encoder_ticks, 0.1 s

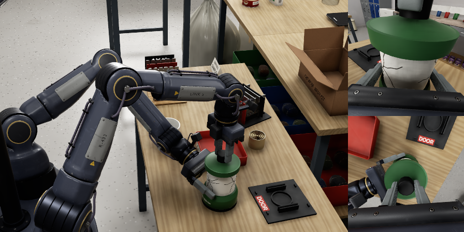R joints -38 47 -54 71 17 75 169, 556 -179 1025, 0 -1 -100, 5 -100 1, 34. L joints -2 70 24 86 96 25 19, 557 -183 905, 29 -91 -30, -95 -31 1, 101. Torso joints 513. Base. Camera -139 -1038 1920, 43 70 -57, 86 -52 1
1613,2588,1439,2861,2236,2898,3970,34,2025,2849,2315,3027,3135,2329,2263,101,513,0,0,2048

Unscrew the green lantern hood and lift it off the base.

1620,2583,1456,2861,2223,2895,3913,0,2025,2849,2316,3027,3137,2328,2261,97,513,0,0,2048
